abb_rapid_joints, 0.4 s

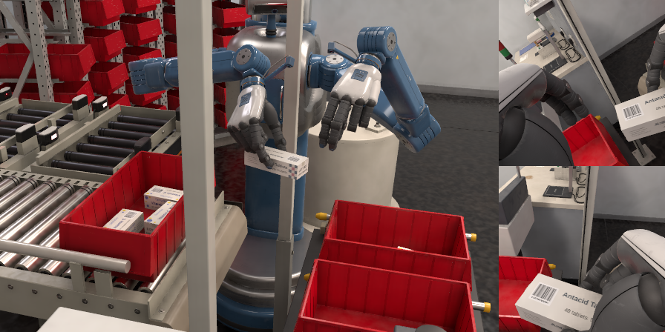R joints 98 9 -78 80 -122 76 -83, 857 200 349, 13 49 -86, 97 -25 0, 34, tips 22 29 176, 22 105 178, 9 64 89, -14 61 79, -31 60 72. L joints 74 43 -29 93 61 -93 25, 833 345 410, 15 -17 -97, -98 12 -17, 88, tips 22 -12 177, 33 -121 178, 9 -121 178, -14 -57 94, -30 -56 85. Torso joints 271. Camera 2142 467 926, -88 -23 -42, -26 97 1
T_ROB_R: MoveAbsJ [97.6,9.3,-77.6,80.2,-121.8,75.5,-82.6], vmax, fine, tool0;
T_ROB_R: g_MoveTo 34.5;
T_ROB_R: Set_thumb [22.1,28.7,176.4];
T_ROB_R: Set_index [21.5,104.6,177.6];
T_ROB_R: Set_middle [8.8,64.2,89.0];
T_ROB_R: Set_ring [-14.1,61.4,79.1];
T_ROB_R: Set_little [-31.2,59.8,72.2];
T_ROB_L: MoveAbsJ [74.2,43.5,-29.1,93.0,60.8,-93.3,24.6], vmax, fine, tool0;
T_ROB_L: g_MoveTo 87.7;
T_ROB_L: Set_thumb [21.6,-12.1,176.8];
T_ROB_L: Set_index [33.3,-120.9,178.1];
T_ROB_L: Set_middle [8.6,-121.3,177.9];
T_ROB_L: Set_ring [-13.9,-56.8,93.9];
T_ROB_L: Set_little [-30.0,-55.7,84.7];
Set_torso [271.2];

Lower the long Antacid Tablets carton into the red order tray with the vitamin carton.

T_ROB_R: MoveAbsJ [96.6,8.4,-76.4,80.4,-118.9,71.8,-88.1], vmax, fine, tool0;
T_ROB_R: g_MoveTo 19.0;
T_ROB_R: Set_thumb [23.2,38.7,174.7];
T_ROB_R: Set_index [22.6,94.4,176.1];
T_ROB_R: Set_ring [-14.3,61.9,78.7];
T_ROB_R: Set_little [-30.7,59.8,72.3];
T_ROB_L: MoveAbsJ [71.7,41.2,-30.5,93.9,58.5,-90.8,26.3], vmax, fine, tool0;
T_ROB_L: g_MoveTo 88.3;
T_ROB_L: Set_thumb [21.7,-12.1,176.8];
T_ROB_L: Set_index [33.4,-120.7,178.1];
T_ROB_L: Set_middle [8.6,-120.8,177.9];
T_ROB_L: Set_ring [-14.8,-56.9,94.0];
T_ROB_L: Set_little [-30.2,-55.6,84.0];
